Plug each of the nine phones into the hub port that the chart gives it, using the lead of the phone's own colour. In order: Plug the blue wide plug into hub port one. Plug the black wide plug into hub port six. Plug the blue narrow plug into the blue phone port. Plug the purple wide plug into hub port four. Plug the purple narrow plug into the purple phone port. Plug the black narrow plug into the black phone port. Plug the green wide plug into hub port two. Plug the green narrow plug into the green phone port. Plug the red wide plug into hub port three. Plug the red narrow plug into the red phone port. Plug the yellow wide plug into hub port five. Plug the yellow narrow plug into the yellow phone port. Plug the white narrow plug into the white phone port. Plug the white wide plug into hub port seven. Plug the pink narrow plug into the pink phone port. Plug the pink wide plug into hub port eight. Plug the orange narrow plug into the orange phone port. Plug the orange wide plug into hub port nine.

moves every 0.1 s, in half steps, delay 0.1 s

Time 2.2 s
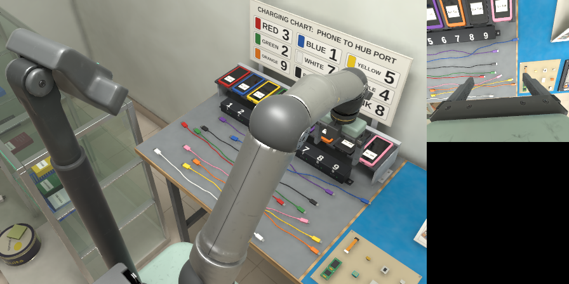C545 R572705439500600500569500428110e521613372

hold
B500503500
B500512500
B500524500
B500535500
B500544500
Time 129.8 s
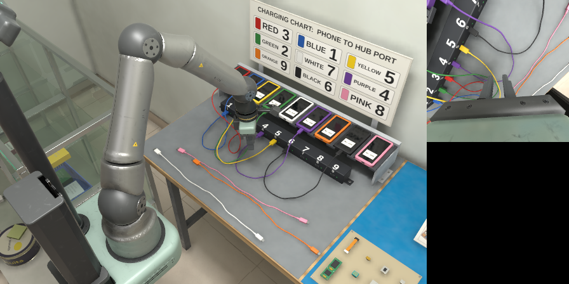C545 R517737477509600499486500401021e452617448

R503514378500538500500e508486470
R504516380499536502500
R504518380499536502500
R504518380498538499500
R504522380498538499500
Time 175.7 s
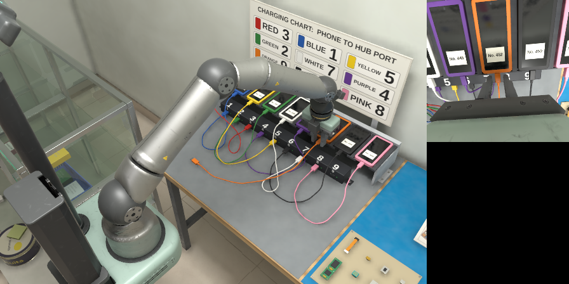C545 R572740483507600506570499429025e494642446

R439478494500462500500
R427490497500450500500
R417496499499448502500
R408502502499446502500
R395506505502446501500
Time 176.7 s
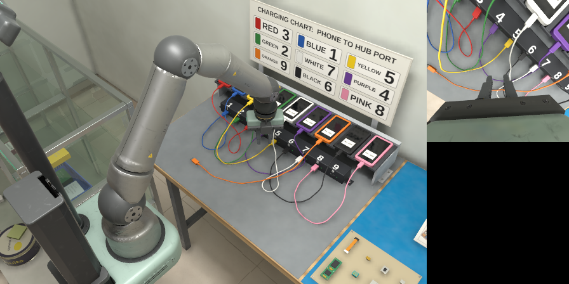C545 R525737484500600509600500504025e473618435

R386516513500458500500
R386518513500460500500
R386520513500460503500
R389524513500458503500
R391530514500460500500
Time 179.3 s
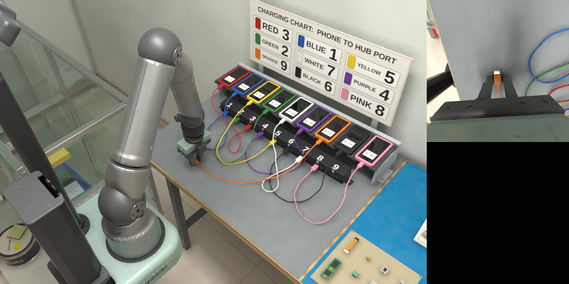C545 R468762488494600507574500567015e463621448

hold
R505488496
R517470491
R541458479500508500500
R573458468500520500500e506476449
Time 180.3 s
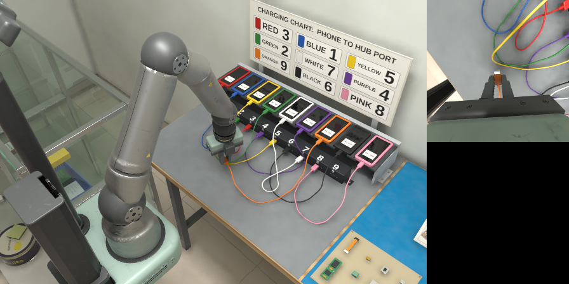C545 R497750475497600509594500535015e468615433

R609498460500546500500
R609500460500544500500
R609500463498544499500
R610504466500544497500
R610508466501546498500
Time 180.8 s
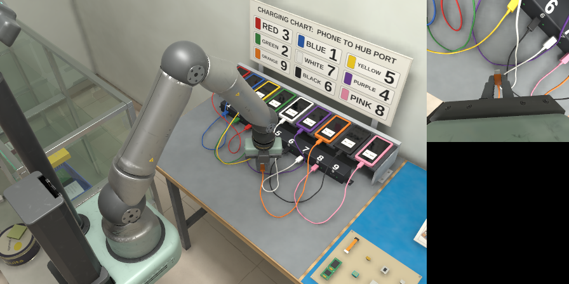C545 R525749466500600509600500496015e478620430

R611510467500550500500
R610512471500552500500
R605514475498552499500
R599516480500552497500
R590520488501546498500
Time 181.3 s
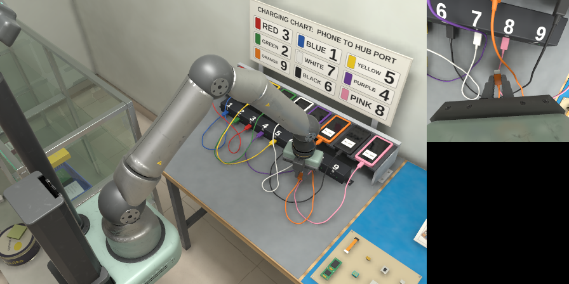C545 R558753457505600507584500446015e492630432

R583524494500536500500
R570522501500522500500
R550518511
R529510512500502497500
R511504506
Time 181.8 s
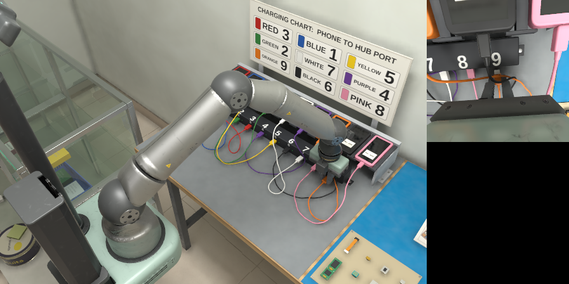C545 R576758457506600506570500428015e502645436

hold
hold
hold
R502500501
R503500502
R505500506
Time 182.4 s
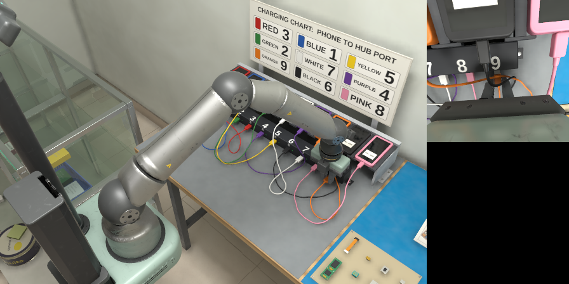C545 R577758458507600506569499428015e503646436

R507500508
R507502508
R510500507
R510500510e503510510
R511500511e503510510
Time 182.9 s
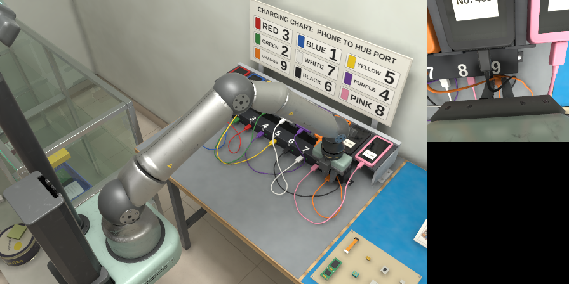C545 R579758459506600505570500428015e504647437

R513500513e504510508
R516502515
R515502517
R517500518
R521502521
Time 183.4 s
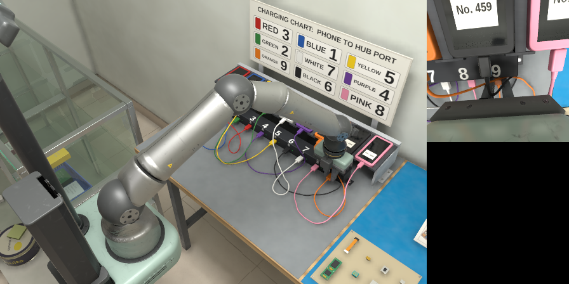C545 R580758460505600504569500428015e504649439

R502502501501500498500
R503502502
R503502502502500497500
hold
hold
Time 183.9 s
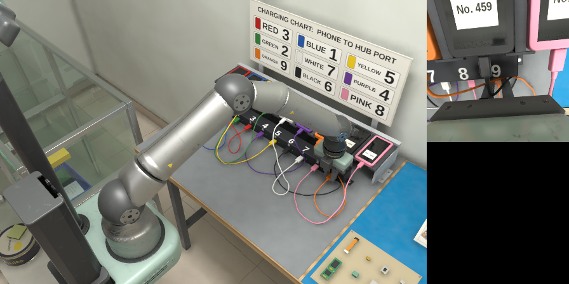C545 R580758460506600505569500428015e504649439

hold
R500500503502500497500
R497500500
hold
hold
R498500499499500502515
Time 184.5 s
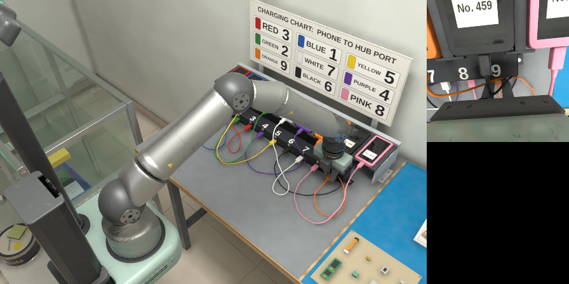C545 R580758460507600506569499428015e503648438

hold
hold
hold
R500496500
R498476499
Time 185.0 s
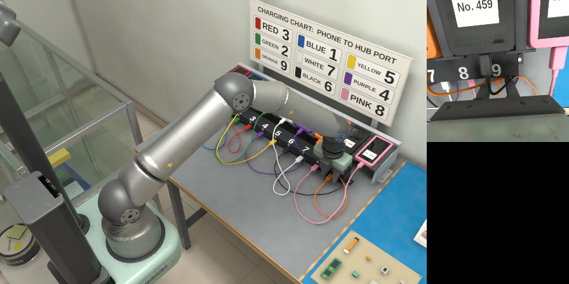C545 R579758460507600506569499428030e503648438

R495450496501498498500
R487422497504498498500
R478402503505500496500
R469396511
R461398521502500497500
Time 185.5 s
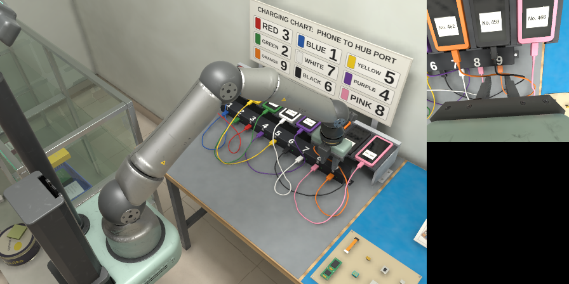C545 R576739460509599508570500428030e497637435

R452406533504500498500
R444414543504500498500
R437426555
R437438562501500498500
R441450560
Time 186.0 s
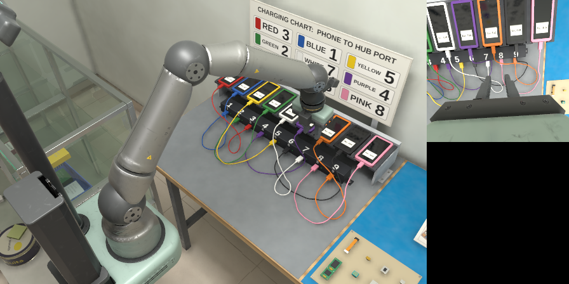C545 R561715472511599511570500428030e479622433

R447462552
R461478541
R474486530
R488494516
R496498505
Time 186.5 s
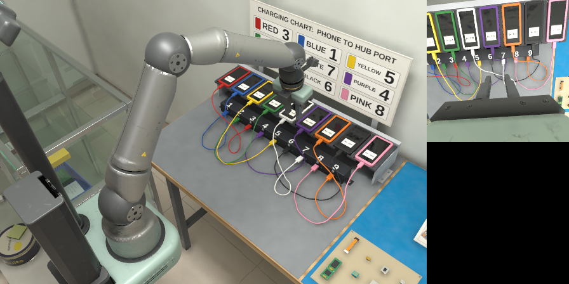C545 R550708483512599511570500428030e469617435

hold
R500500500
hold
hold
R500500500501500498500
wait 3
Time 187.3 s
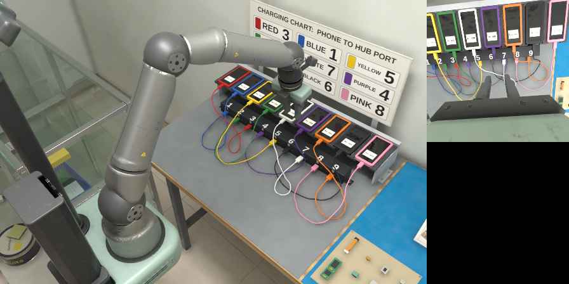C545 R549707483512599512570500428030e469616435

hold
hold
hold
hold
hold
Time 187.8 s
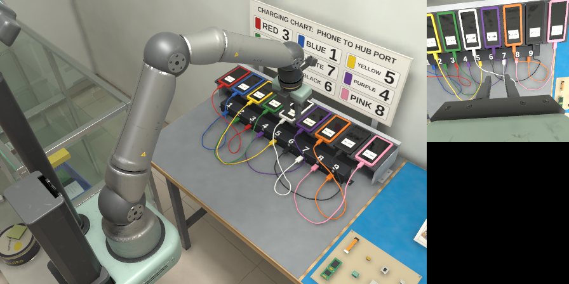C545 R549707483512599512570500428030e469616435

hold
hold
hold
hold
hold
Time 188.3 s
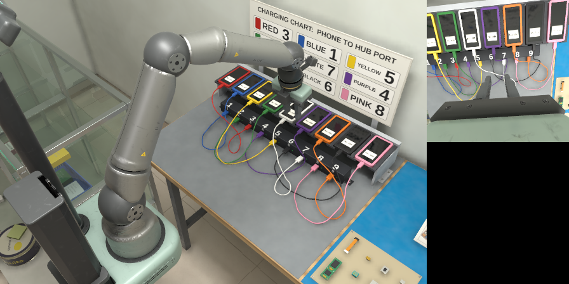C545 R549707483512599512570500428030e469616435

done
